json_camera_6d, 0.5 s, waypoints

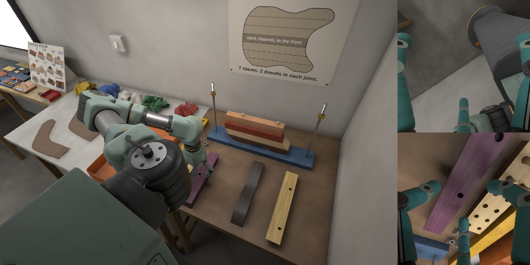R -5 155 878, 11 70 70, -88 -26 40, 72, tips 0 -44 147, 38 22 147, -38 22 147. L -543 172 276, 11 71 70, 59 -61 52, 142, tips 0 82 147, 71 -41 147, -71 -41 147. Base. Camera 787, -11 -71 -70
{"right": {"position": [-0.005, 0.155, 0.878], "rotation": [-0.462, 0.661, -0.591, -0.880, -0.259, 0.399], "gripper": 0.072, "thumb": [0.000, -0.044, 0.147], "index": [0.038, 0.022, 0.147], "middle": [-0.038, 0.022, 0.147]}, "left": {"position": [-0.543, 0.172, 0.276], "rotation": [-0.797, -0.358, 0.487, 0.594, -0.612, 0.523], "gripper": 0.142, "thumb": [0.000, 0.082, 0.147], "index": [0.071, -0.041, 0.147], "middle": [-0.071, -0.041, 0.147]}, "base": [0.000, 0.000, 0.000]}

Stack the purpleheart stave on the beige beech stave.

{"right": {"position": [-0.001, 0.179, 0.903], "rotation": [-0.459, 0.662, -0.592, -0.881, -0.256, 0.397], "gripper": 0.067, "thumb": [0.000, -0.040, 0.147], "index": [0.034, 0.020, 0.147], "middle": [-0.034, 0.020, 0.147]}, "left": {"position": [-0.542, 0.171, 0.276], "rotation": [-0.797, -0.358, 0.486, 0.594, -0.612, 0.523], "gripper": 0.142, "thumb": [0.000, 0.082, 0.147], "index": [0.071, -0.041, 0.147], "middle": [-0.071, -0.041, 0.147]}, "base": [0.000, 0.000, 0.000]}
